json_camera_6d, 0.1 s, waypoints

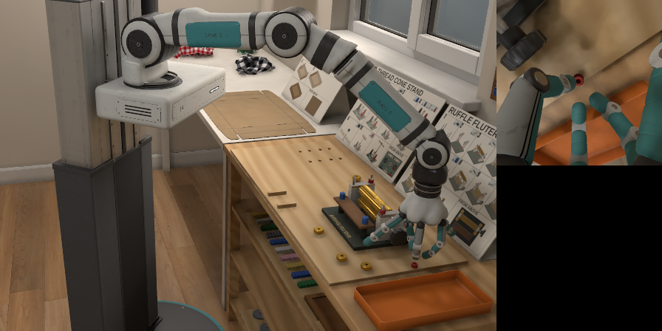R 398 198 1410, -3 92 40, 26 39 -88, 24, tips 0 -19 146, 111 -36 130, 12 16 147, -12 16 147, -113 -36 129. Base. Camera 792, 3 -92 -40
{"arm": {"position": [0.398, 0.198, 1.410], "rotation": [0.966, -0.079, 0.247, 0.258, 0.391, -0.883], "gripper": 0.024, "thumb": [0.000, -0.019, 0.146], "index": [0.111, -0.036, 0.130], "middle": [0.012, 0.016, 0.147], "ring": [-0.012, 0.016, 0.147], "little": [-0.113, -0.036, 0.129]}, "base": [0.000, 0.000, 0.000]}

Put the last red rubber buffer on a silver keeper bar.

{"arm": {"position": [0.397, 0.203, 1.412], "rotation": [0.962, -0.082, 0.261, 0.272, 0.392, -0.879], "gripper": 0.024, "thumb": [0.000, -0.020, 0.146], "index": [0.113, -0.037, 0.129], "middle": [0.012, 0.016, 0.147], "ring": [-0.012, 0.016, 0.147], "little": [-0.112, -0.037, 0.129]}, "base": [0.000, 0.000, 0.000]}
